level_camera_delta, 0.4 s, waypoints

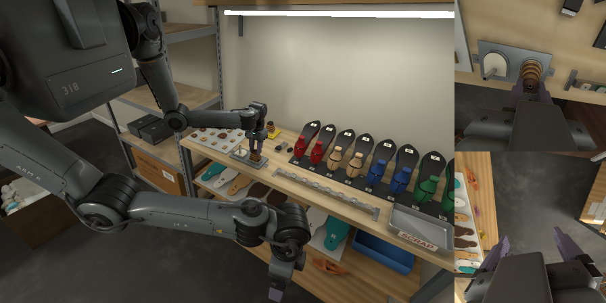R 110 583 262, 0 100 0, -36 0 -93, 94. L 114 618 855, 0 100 0, 79 0 -61, 31. Base. Camera 699, -2 59 81, 100 4 0

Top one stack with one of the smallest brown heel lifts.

R500500500 L500504500500500500469 B500500500
